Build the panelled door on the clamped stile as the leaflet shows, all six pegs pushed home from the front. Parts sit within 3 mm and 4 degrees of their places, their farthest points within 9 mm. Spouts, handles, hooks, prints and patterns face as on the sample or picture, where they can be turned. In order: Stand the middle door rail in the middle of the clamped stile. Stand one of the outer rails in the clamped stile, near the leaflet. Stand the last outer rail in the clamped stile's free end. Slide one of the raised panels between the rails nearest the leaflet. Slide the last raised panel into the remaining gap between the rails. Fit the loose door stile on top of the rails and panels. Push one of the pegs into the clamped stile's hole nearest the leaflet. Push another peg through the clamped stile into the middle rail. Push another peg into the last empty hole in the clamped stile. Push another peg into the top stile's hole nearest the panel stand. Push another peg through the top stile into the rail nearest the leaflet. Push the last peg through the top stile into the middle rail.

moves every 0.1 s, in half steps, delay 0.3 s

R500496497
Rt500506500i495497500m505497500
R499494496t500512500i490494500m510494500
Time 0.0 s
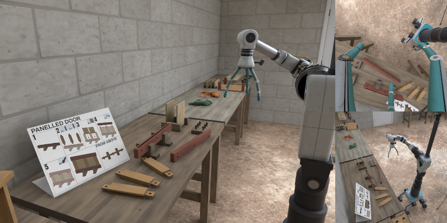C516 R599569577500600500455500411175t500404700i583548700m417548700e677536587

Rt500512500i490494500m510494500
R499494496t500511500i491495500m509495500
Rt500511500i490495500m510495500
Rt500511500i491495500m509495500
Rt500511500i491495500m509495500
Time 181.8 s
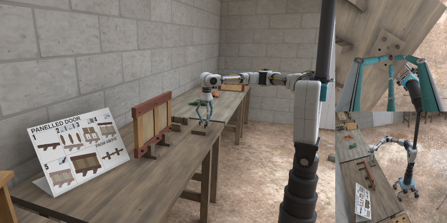C516 R563632659500600500592500461026t500480700i516510700m483510699e655557656

R500518497
R502510496
hold
Rt500504500i498498500m501499501
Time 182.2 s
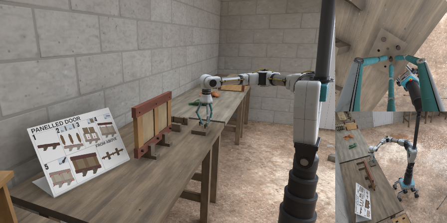C516 R562636659501600500592499461026t500480700i516510700m483510699e654558655

R500498497t500506500i496497500m506496501
Rt500506500i496497500m504497500
Rt500506500i496498500m505497500
Rt500502499i499500499m502499499
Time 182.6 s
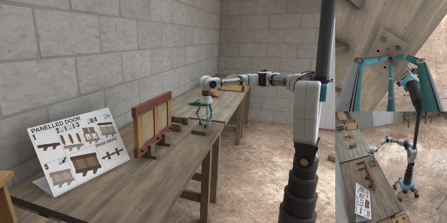C516 R563637659501600500592499461023t500483700i515509700m484510700e654558655

Rt500508497i490495496m511494496
Rt500515494i482489492m519489492
Rt500521491i473484488m527484487
Rt500524490i469482485m531482484
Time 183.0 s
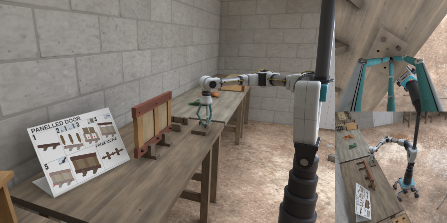C516 R563637659501600500592499461012t500489699i512507699m489506699e654558655

hold
Rm530484485
Rt500522491i471483485m529485485
Rt500521491i472483486m529485486
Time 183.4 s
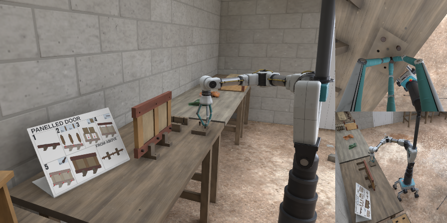C516 R563637659501600500592499461007t500491698i510506698m491504698e654558655

hold
Rt500520492m528486486
R500490497
R500476497
R500456497501500502500
R500436494501500504500
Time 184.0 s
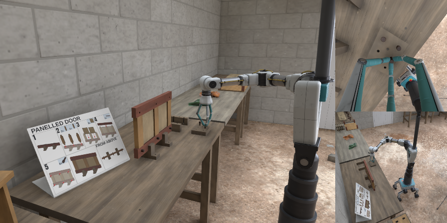C516 R563637659501600500592499461007t500491698i510506698m491504698e654558655

R492428488503500510500
R483430477510500521500
R477440467513500531500
R470446460517500538500
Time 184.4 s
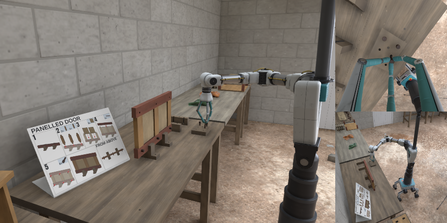C516 R562630658499600500592501461007t500491698i510506698m491505698e655557656

R469450455517500541500
R467454452517500544500e546502508
R464456452518500545500i471482485m529487486
R465456451518500545500
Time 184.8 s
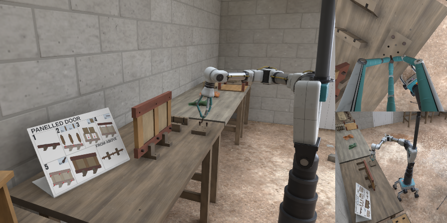C516 R557621655483598508590519461007t500491698i510506698m491505698e660554657

R465458451518500545500
R464458452518500545500
R464458452518500545500
R464460452518500545500
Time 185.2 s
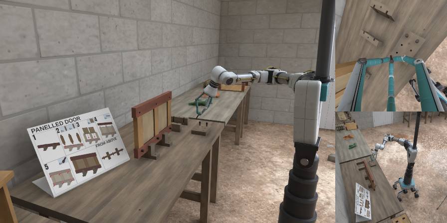C516 R549613647457588519581547465007t500491698i510506698m492505699e668556658

R464460452518500545500
R462460453518498545500
R461460452518498545500
R461460452519498547500i471483485m528485486
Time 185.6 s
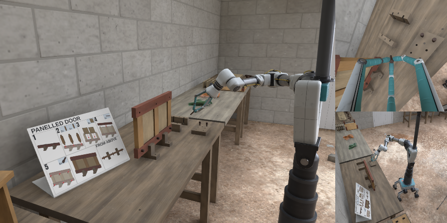C516 R542606642439575527568566470007t500491698i510506698m492506699e670559658

R460460453519500547500
R460460453519500547500
R460460453519500547500
R461462455521500546500e472554482
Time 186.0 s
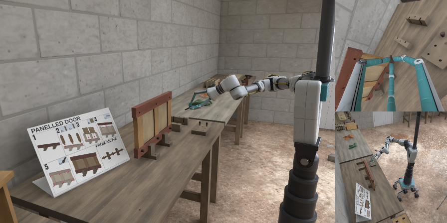C516 R535599635423554533550584478007t500491698i510506698m492506699e669566657

R459462456519500544500
R459462456519500544500
R459466459517500541500
R459470464514500535500
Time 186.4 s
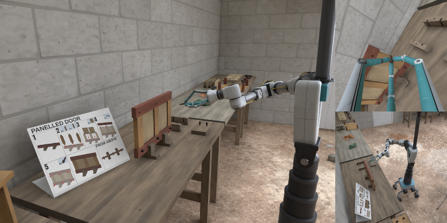C516 R526590628412526538524596489007t500491698i510506698m492505699e662578654

R461476473511500528500
R463482484
R471486491
hold
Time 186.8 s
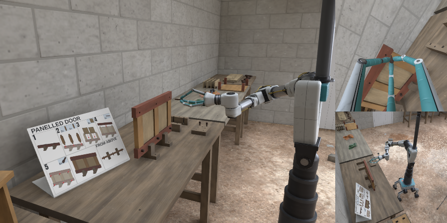C516 R520585623409507540506600497007t500491698i510506698m492505699e657584651

R492494497501498502500
hold
hold
hold
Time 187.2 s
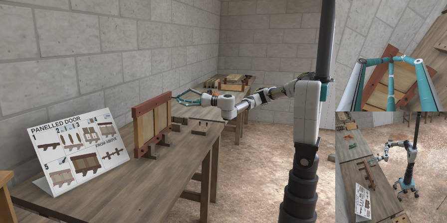C516 R516583622408501540501600499007t500491698i510506698m492505699e652586648

Ri470483485m528485486
hold
hold
R500496497500502497500
R499494498499502493500
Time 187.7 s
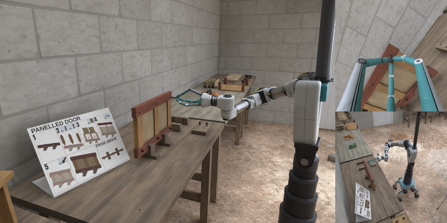C516 R515582622408501539501600499007t500491698i510506698m492505699e652586648

R496492498498502491500
R493492498497500490500
R490494498
R489496499
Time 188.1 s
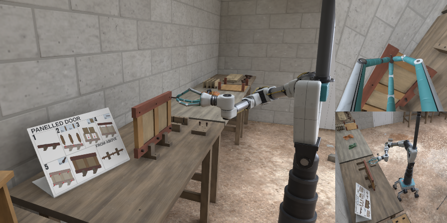C516 R515582622408503540503600499007t500491698i510506698m491505699e652585649

R489496502500500497500t501519493m529486486
R487496503
R487496503
R487498503
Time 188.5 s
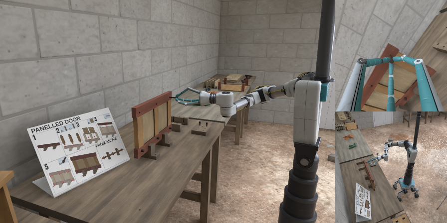C516 R514582622408507540506600497007t500491698i510506698m491505699e650584649

R487500503i471483485m528487486
R485500505t501519493m528487487
R485500505t501518493
R482500507
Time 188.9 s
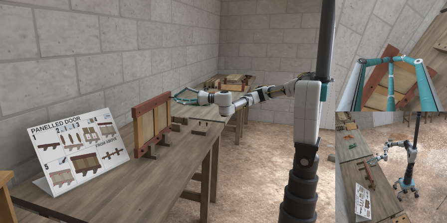C516 R512582623409507540507600498007t500491698i510506698m492505698e649583649

R481500509t501519493m528485486
R479500510t501520493i470483485
R479500510
R475500511500502500500
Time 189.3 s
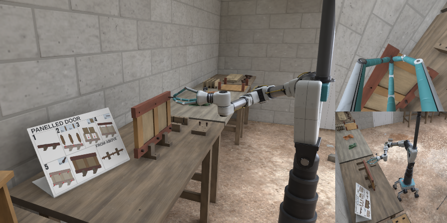C516 R510582624408507540507600498007t500491698i510506698m492506698e648583648

R472502511
R471502512
R471502512t500522491i471483486m528483486
R474500512
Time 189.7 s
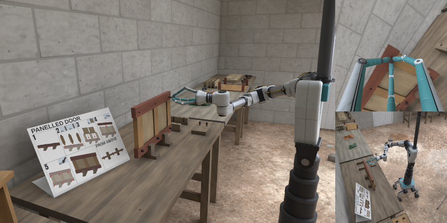C516 R509582625409507540507600498007t500491698i510506698m492505698e647583648

R474500512
R474500512t500523491i470482485m530483485
R472500514t500523490i469481484m531482484
R472500514
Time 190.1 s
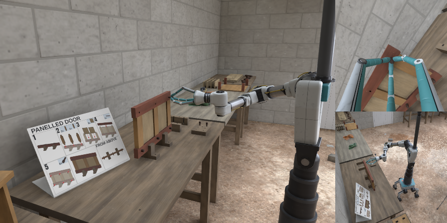C516 R506582626409507540507600497007t500492698i510506698m491504698e645583647

R472500514
R472500514
R472502514t500523490i468480483m532483483
R473502515
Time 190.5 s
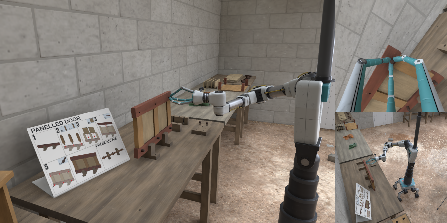C516 R504582627409507540507600498007t500492697i509507698m491504698e645583647

R476502512
hold
hold
hold
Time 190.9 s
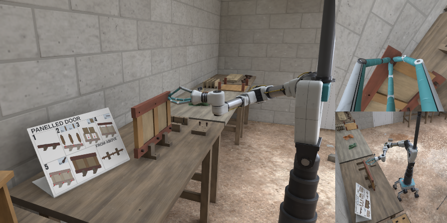C516 R503582627409507540507600498006t500492697i509507698m491504698e643583646

R485500507
R493498504t500518493i476485489m525487489e504492505
R499498498t500506498i491495497m509495497
R505496496500500500500t500499500i500500501m499500500
Rt500499500i501500500m499500500
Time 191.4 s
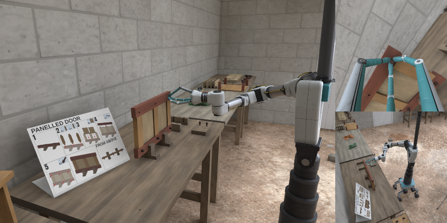C516 R503582627409507540507600498007t500492697i509507698m491504698e643583646

R505496496i499500500
R513496491t500500499i500500499
R528498486499500498500t500497500i503501500m498502500
R545504491496500493500t500496500i503501499m497502499
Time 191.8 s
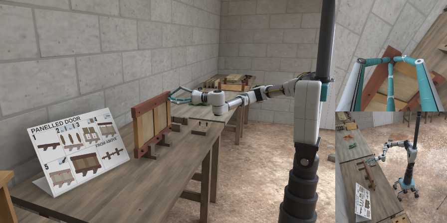C516 R503582627409508540507600497011t500490697i511508699m489505698e644582647

R558510500494500484500t500497500
R559520520491500474500t500497501i502500500m497502500
R555526537486500465500t500496502i502500501m498502502
R550532546483500459500t500496502m498502502
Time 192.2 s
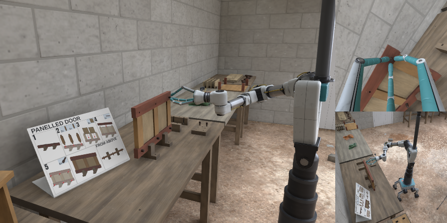C516 R509583626409511540510599496017t500487697i514510698m486506697e648581649

R547534552481500456500t500497501i501500501m499502501
R547536555482500455500t500498501i501500501
R547536555482500455500
R547536555482500455500
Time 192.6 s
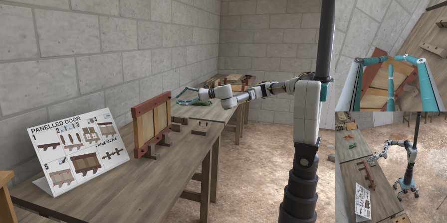C516 R518590633413533538530594487024t500482699i516510699m484509699e656574653

R546536553479500454500
R545536556479500454500
R544536557481500453500
R544538554481500453500
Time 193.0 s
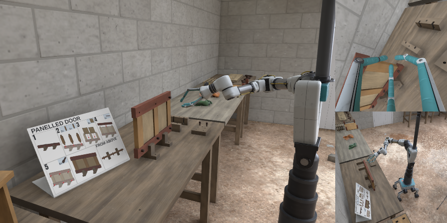C516 R525597641423554534550584479025t500481700i517510700m484510699e661567656

R543538556481500453500
R543538556479500454500
R543538556479500454500e483466499
R543540556481500453500e475470495
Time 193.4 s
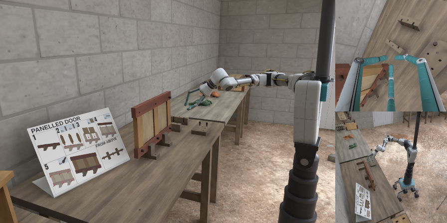C516 R533605650439575527569566471025t500481700i517510700m484510699e664559657

R541540554482500455500
R541540554482500455500
R543542556482500455500
R540540555482500455500
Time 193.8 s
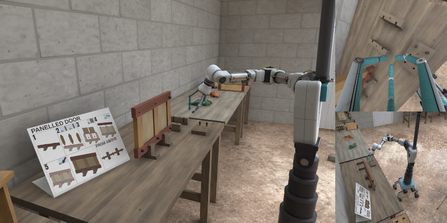C516 R542613661463592516584540464025t500481700i517510700m484510699e660552657

R539542554482500458500
R532546544486500465500
R527552532489500472500
R518548518
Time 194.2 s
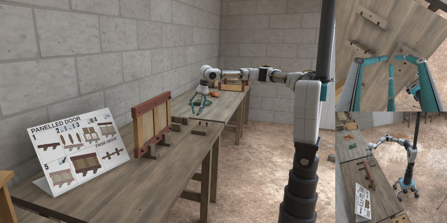C516 R550620669484599507591517461025t500481700i517510700m484510699e654551655

R509540508498500491500
R504524502
R502512499
hold
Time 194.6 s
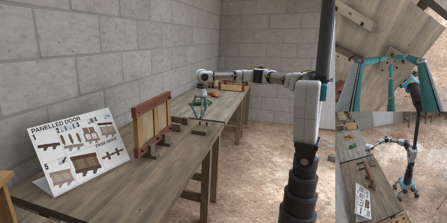C516 R555629674499600500592501461025t500481700i517510700m484510699e646553653

hold
hold
hold
hold
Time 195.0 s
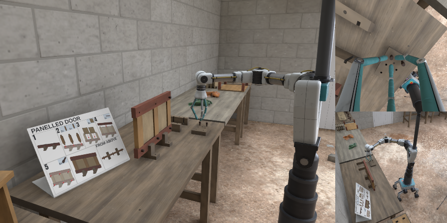C516 R555631674500600500592500461025t500481700i517510700m484510699e645555653

R503508497
R503520497
R503528497499500498500e495510497
R503528497
R500518497
R500508497
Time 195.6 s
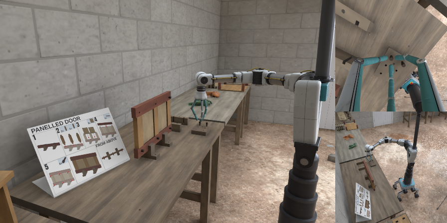C516 R555633674500600500592500461025t500481700i517510700m484510699e646556653

hold
Rt500503500i497498500m502499500
Rt500506500i495497500m504498500
Rm504498500
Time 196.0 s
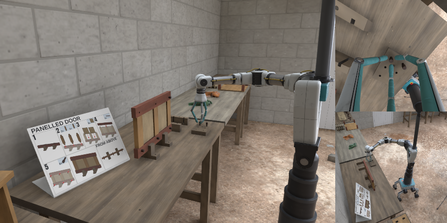C516 R555637674500600499592499461025t500481700i517510700m484510699e645557652

Rt500506500i495497500m504498500
Rm504498500
Rt500503499i496498499m503498499
Rt500510496i487493494m512493495
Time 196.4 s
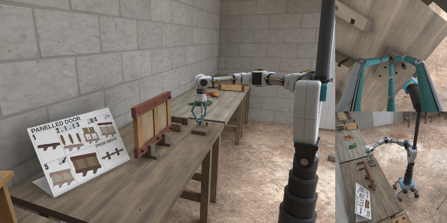C516 R555637674500600499592499461015t500487700i512507700m487508699e645557652

Rt500516493i480488490m519488491
Rt500514495i482490492m517490493
Rt500515494i481489491m519488491
Rt500517494i478487490m522486490
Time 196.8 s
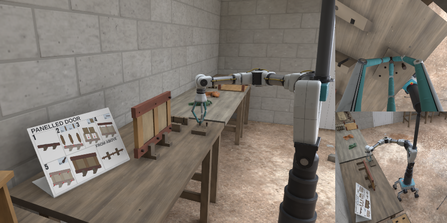C516 R555637674500600499592499461009t500490699i509505699m490506699e645557652

hold
Rt500517493m523486489
Rm522486490
hold
R500490497
R500476497
R499456493501500502500i478486489m523486489
R498436489503500503500
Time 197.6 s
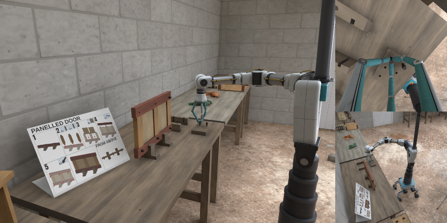C516 R555637674500600499592499461008t500491698i509505699m490506699e645557652

R488428468505500509500i477486489
R476432439507500518500m523485489
R464444409511500525500e530484511
R454452389513500531500e530490511
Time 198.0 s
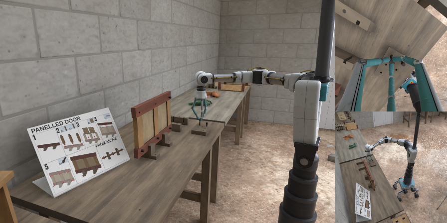C516 R555630673499600500592501461008t500491698i509505699m490507699e646555653

R448456376514500535500e522494507
R446460370514500538500
R445462368514500538500
R445464368514500538500
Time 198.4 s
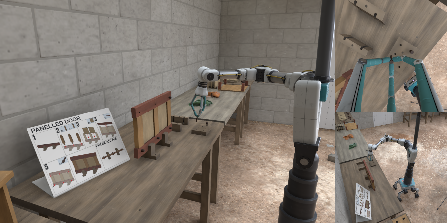C516 R548621660486599507591516461008t500491698i509505699m490506699e650551654

R445462368514500538500
R445462368514500538500
R445462368513498539500
R445464368513498539500e452518481
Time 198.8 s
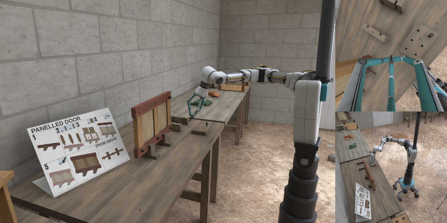C516 R537615640466593516585538464008t500491698i509505699m490506699e650552654

R443466370514498538500
R443464370515500539500
R443466370515500539500
R443466370515500539500
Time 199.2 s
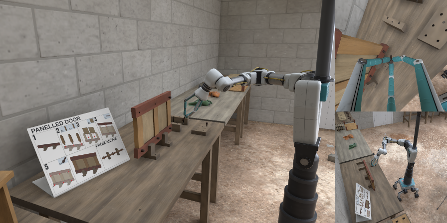C516 R525608618445580524574560469008t500491698i509505699m490506699e641555651

R443466370515500539500
R443466370515500539500
R442466371515500539500
R443466372514500538500
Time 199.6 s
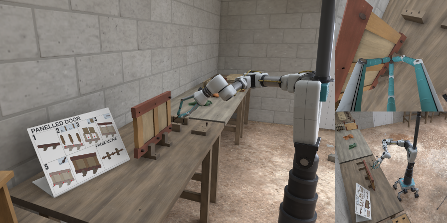C516 R516602600431566530561575474008t500491698i509505699m490506699e630559645

R442466371515500539500
R442466371517498538500
R442468371517498538500
R440468372517500538500
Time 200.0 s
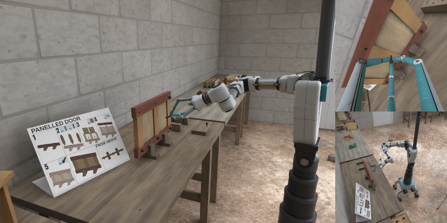C516 R504595578418545535541589482008t500491698i509505699m490506699e611564629

R441468374514500538500i477487489m524484488e429508384
R443468375514500538500
R445470387514498535500
R446474404512498529500
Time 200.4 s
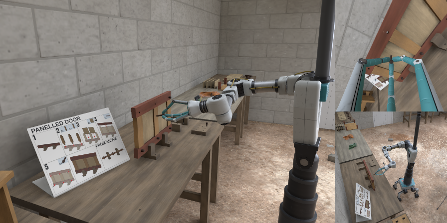C516 R493589558411524539522597491008t500491698i509505699m490506699e597567611

R451478431508498522500
R456484458
R467488481
R482494492501500502500
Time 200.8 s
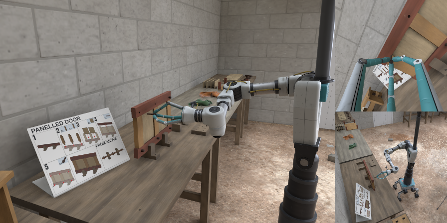C516 R483583542408505539505600498008t500491698i508505699m490506699e589567594

hold
hold
R502498499
hold
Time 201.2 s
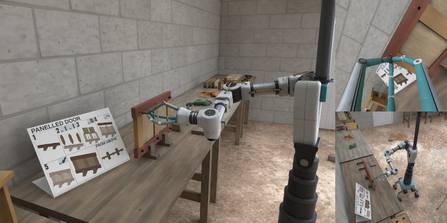C516 R479582540408503539502600498008t500491698i508505699m490506699e588567590

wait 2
R500496500500498500500
R498496501499494496500
R498494504498492494500
R495494507
R492496507499496496500
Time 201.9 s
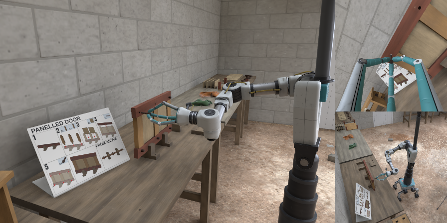C516 R479582540408503538503600498008t500491698i508505699m490506699e588567591

R490498503
R488498505
R488498505
R488498505
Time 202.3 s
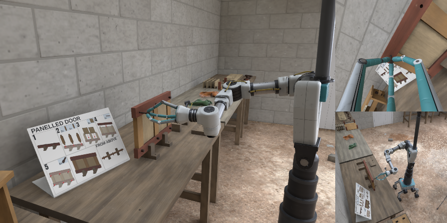C516 R478582541407506536505600498008t500491698i508505699m490506699e589566593

R487498506
R484500509i476486489m525484487
R482500510i476486488m526483486
R481502511t500519492i474485487m527482485
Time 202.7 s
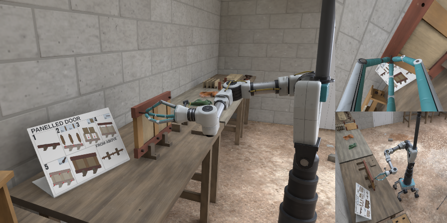C516 R476582541407506535506600498007t500491698i508505698m490506698e589566593

R481502511t500520492i473485486m528482485
R479502513t500523491i470483485m531481483
R475502514
R473502515t500524491i470483485
